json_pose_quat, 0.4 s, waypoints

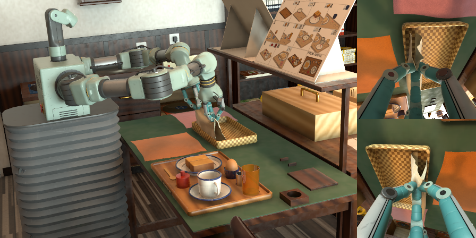R 561 -314 122, 22 16 -96, -84 54 -10, 0, tips 0 -7 148, 6 6 148, -4 3 147. L 568 -124 122, 21 -18 -96, 87 48 10, 0, tips 0 8 148, 5 -5 148, -5 -6 148. Base. Camera -201 -2000 702, 32 90 -30, 93 -36 -6
{"right": {"position": [0.561, -0.314, 0.122], "rotation": [0.137, -0.480, 0.866, 0.019], "gripper": 0.000, "thumb": [0.000, -0.007, 0.148], "index": [0.006, 0.006, 0.148], "middle": [-0.004, 0.003, 0.147]}, "left": {"position": [0.568, -0.124, 0.122], "rotation": [0.136, 0.510, 0.849, -0.022], "gripper": 0.000, "thumb": [0.000, 0.008, 0.148], "index": [0.005, -0.005, 0.148], "middle": [-0.005, -0.006, 0.148]}, "base": [0.000, 0.000, 0.000]}

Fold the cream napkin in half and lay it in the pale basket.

{"right": {"position": [0.558, -0.314, 0.122], "rotation": [0.136, -0.480, 0.867, 0.022], "gripper": 0.009, "thumb": [0.000, 0.008, 0.139], "index": [-0.012, -0.007, 0.135], "middle": [0.013, -0.007, 0.135]}, "left": {"position": [0.567, -0.123, 0.123], "rotation": [0.133, 0.510, 0.849, -0.022], "gripper": 0.010, "thumb": [0.000, -0.008, 0.140], "index": [-0.014, 0.008, 0.135], "middle": [0.012, 0.007, 0.135]}}
